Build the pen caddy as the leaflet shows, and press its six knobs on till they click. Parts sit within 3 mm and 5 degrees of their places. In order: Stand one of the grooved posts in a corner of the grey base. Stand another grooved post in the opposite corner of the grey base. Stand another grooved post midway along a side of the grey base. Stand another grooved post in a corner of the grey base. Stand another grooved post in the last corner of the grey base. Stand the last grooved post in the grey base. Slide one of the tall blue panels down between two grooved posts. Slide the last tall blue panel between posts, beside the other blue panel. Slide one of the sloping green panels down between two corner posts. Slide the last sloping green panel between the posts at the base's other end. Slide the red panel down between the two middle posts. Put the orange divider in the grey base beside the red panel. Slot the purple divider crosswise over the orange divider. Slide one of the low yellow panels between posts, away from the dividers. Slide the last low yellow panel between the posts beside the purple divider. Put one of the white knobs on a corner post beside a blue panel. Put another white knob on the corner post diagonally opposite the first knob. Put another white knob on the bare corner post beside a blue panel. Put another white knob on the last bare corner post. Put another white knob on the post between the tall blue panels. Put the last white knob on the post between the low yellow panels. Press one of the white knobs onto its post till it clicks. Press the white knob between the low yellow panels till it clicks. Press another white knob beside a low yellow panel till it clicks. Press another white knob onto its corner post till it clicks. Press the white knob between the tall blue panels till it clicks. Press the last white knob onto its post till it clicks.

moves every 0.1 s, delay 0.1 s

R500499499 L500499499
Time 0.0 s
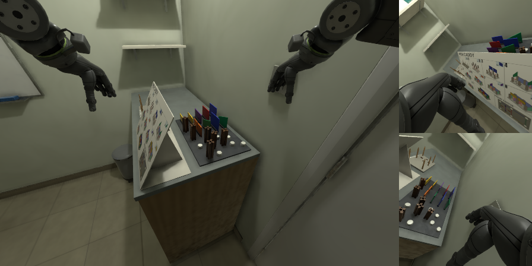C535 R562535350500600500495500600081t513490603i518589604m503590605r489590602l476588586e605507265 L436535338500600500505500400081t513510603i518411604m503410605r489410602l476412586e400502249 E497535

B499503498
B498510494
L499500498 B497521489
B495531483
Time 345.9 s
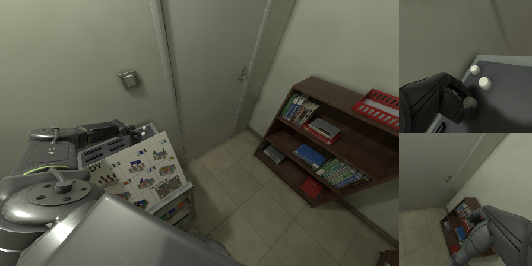C549 R609529314500600500539500592081t513490603i518589604m503590605r489590602l476588586e610502219 L398665388500600500521500402019t512479604i520447606m505447605r492466554l482467549e401577304 E523549

Lr500500498l501500498
Li498509497m500506498r500500498
Lr500500498l500500498
hold
L501497498r500500498l500500498
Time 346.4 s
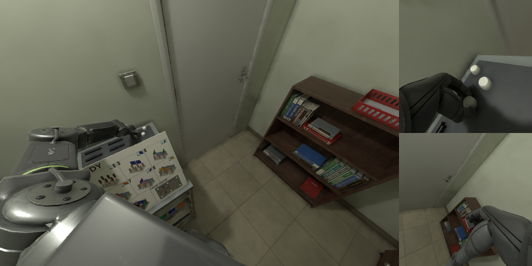C549 R609529314500600500539500592081t513490603i518589604m503590605r489590602l476588586e610502219 L398665388500600500521500402018t513478604i520447605m506446605r492466551l483467546e401577304 E523549

L500489498t501485496r500500498
L499479496l500499498
L493468488500502500500r499499498
L486463477500506500500t502484495
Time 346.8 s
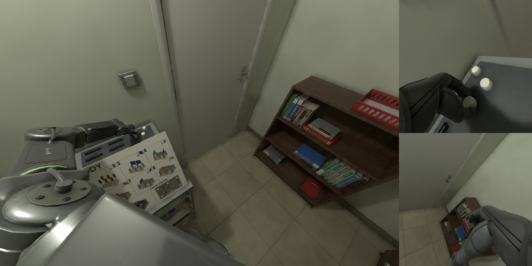C549 R609529314500600500539500592081t513490603i518589604m503590605r489590602l476588586e610502218 L398663387500600500521500402018t512478604i520447605m506446605r492466549l482467544e400575303 E523549

L476463463500510500500t502483495i498510497m499507497l500499499
L469467452500513500500t502482495m499508497r500499499
L465472445500514500500i498511497
L465474444499515500500r500499499
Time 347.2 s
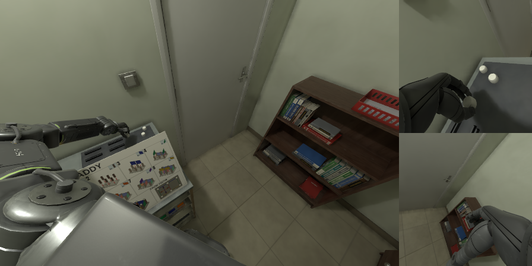C549 R609529314500600500539500592081t513490603i518589604m503590605r489590602l476588586e610502218 L391652378499600500512500401018t512477604i520447606m505447605r491465547l482465543e390563294 E523549

L465475446499514500500
L465475449500513500500e483473458
L464474449500513500500e482488446
L464475445500514499500e483500438
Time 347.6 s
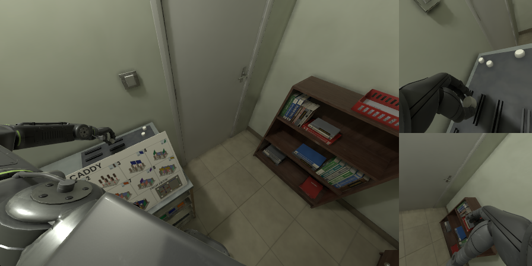C548 R609529314500600500539500592081t513490603i518589604m503590605r489590602l476588586e610502219 L380644361498600500496499400018t512477604i520447606m505447605r491464547l482465543e384550283 E523549

L465477442500515499500e487505435
L466478443500516498500e492507441
L470480450500514499500e496507451
L476484461500511499500
